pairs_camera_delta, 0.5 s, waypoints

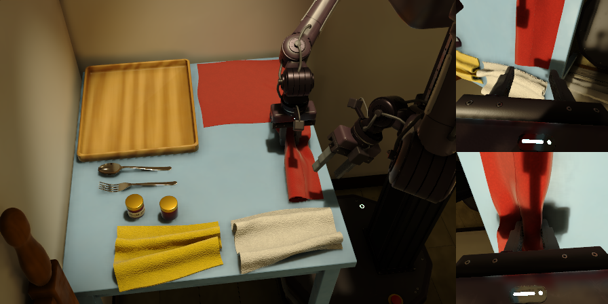R 167 -33 1387, 0 66 75, -99 9 -8, 27. L 240 41 1224, -50 61 62, 86 25 44, 58. Base. Camera 1039, 0 -66 -75

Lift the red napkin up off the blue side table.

R: position x=+0 y=+1 z=+1 rotation rx=+0.1 ry=-0.1 rz=+0.3 grip=-5 | L: position x=+0 y=+0 z=+0 | base forward=+0 left=+0 turn_left=+0.0
